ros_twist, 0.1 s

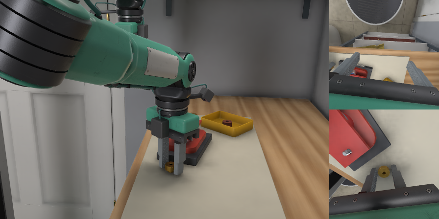R 477 -87 25, 0 0 -100, 85 -53 0, 33. L 313 150 181, 0 0 -100, 0 100 0, 110. Camera 621 -777 382, -21 93 -31, 97 23 1

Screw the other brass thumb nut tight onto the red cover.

right_twist: {linear: {x: 0.000, y: 0.000, z: 0.000}, angular: {x: 0.00, y: 0.00, z: 0.00}}
right_gripper: {position: 0.000}
left_twist: {linear: {x: 0.000, y: 0.000, z: 0.000}, angular: {x: 0.00, y: 0.00, z: 0.00}}
left_gripper: {position: 0.110}
